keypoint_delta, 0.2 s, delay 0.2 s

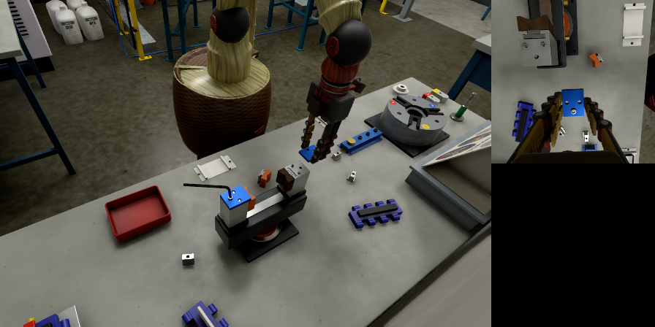R 208 523 549, -1 100 1, -54 -1 84, 39. Camera 692, 5 73 68, 100 -7 0

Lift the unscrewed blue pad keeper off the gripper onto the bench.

R506603513496499507506499492
